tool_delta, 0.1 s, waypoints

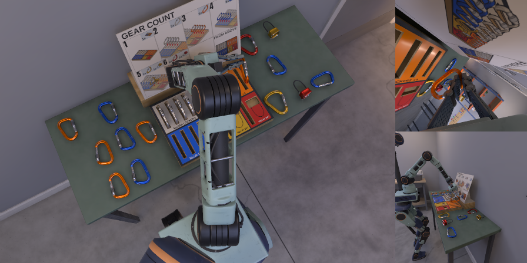R 147 1003 615, 77 44 47, -16 -57 80, 8. Base. Camera 1143, 0 95 32, 100 0 0

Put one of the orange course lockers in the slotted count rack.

R531488506490509466492 B500500500
